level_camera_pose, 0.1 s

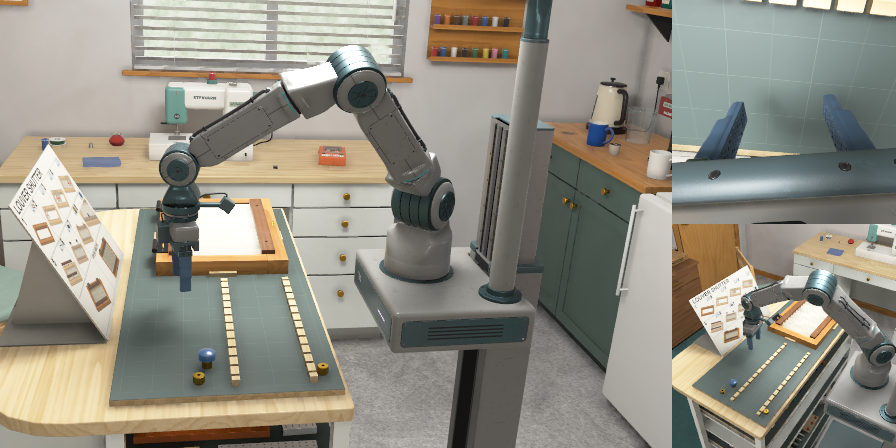R -263 619 1397, 0 100 1, 35 1 -94, 68. Base. Camera 708, 2 33 94, 100 -6 0
R434655599500600501535501406068 B500500500

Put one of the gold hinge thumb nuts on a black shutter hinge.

R439655584500600501537501407068
